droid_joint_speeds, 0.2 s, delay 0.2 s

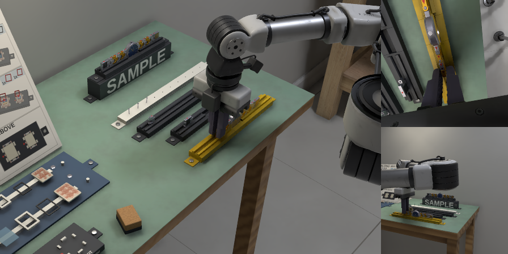R joints 88 95 -83 134 98 -92 -30, 560 -121 856, 0 -1 -100, -97 24 0, 8. Torso joints 548. Camera 227 855 1688, 29 -72 -63, -90 -42 7

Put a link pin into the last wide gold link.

[0.00, 0.09, 0.17, -0.04, 0.18, -0.07, -0.02, 0.82, -0.001]
